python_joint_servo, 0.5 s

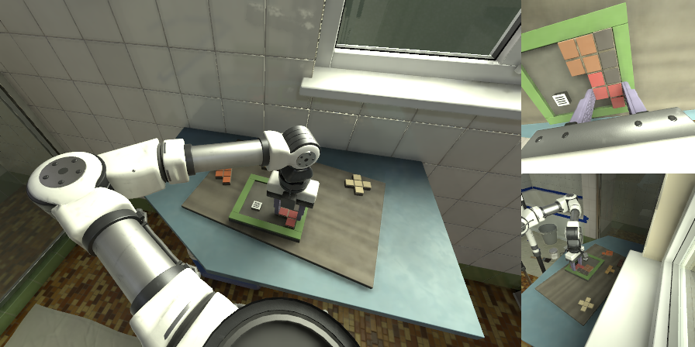R joints -69 98 89 132 84 86 124, 595 17 45, 1 1 -100, -12 -99 -1, 49. Torso joints 543. Base. Camera 248 17 555, 67 15 -73, 21 -98 0
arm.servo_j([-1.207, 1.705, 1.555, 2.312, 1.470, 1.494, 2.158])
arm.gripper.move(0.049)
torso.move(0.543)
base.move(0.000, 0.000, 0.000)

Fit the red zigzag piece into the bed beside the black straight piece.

arm.servo_j([-1.207, 1.707, 1.550, 2.311, 1.465, 1.496, 2.158])
arm.gripper.move(0.064)
